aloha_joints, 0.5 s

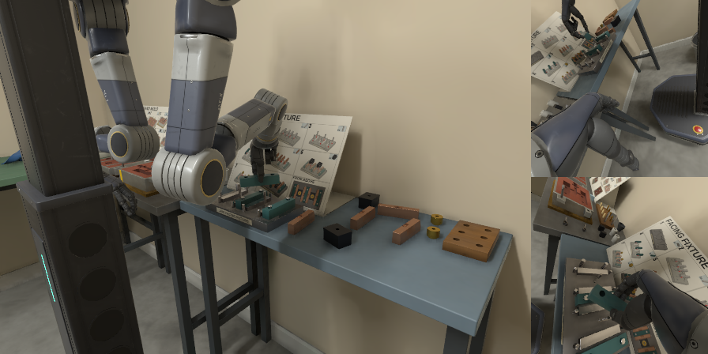R joints 16 -9 -34 109 19 -70 -39, 355 -14 938, 3 3 -100, 59 81 4, 18, tips 15 31 124, 23 64 125, 7 64 125, -10 43 56, -22 42 51. L joints 78 -13 30 93 24 -115 -151, 52 321 837, 0 0 -100, -70 71 0, 96, tips 15 12 123, 21 -106 124, 4 -106 125, -13 -107 122, -28 -104 102. Torso joints 734. Base. Camera -251 -640 1203, 68 67 -30, 69 -72 -4
[1.360, -0.223, 0.518, 1.625, 0.415, -2.008, -2.632, 1.00, 0.015, 0.012, 0.123, 0.021, -0.106, 0.124, 0.004, -0.106, 0.125, -0.013, -0.107, 0.122, -0.028, -0.104, 0.102, 0.283, -0.160, -0.600, 1.904, 0.324, -1.218, -0.679, 0.19, 0.015, 0.031, 0.124, 0.023, 0.064, 0.125, 0.007, 0.064, 0.125, -0.010, 0.043, 0.056, -0.022, 0.042, 0.051, 0.734, 0.000, 0.000, 0.000]

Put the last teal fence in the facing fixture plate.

[1.360, -0.223, 0.519, 1.624, 0.415, -2.007, -2.632, 1.00, 0.015, 0.012, 0.123, 0.021, -0.106, 0.124, 0.004, -0.106, 0.125, -0.013, -0.107, 0.122, -0.028, -0.104, 0.102, 0.136, 0.121, -0.739, 1.706, 0.518, -1.256, -0.701, 0.04, 0.017, 0.055, 0.115, 0.022, 0.051, 0.121, 0.006, 0.053, 0.120, -0.010, 0.044, 0.055, -0.021, 0.041, 0.052, 0.735, 0.000, 0.000, 0.000]
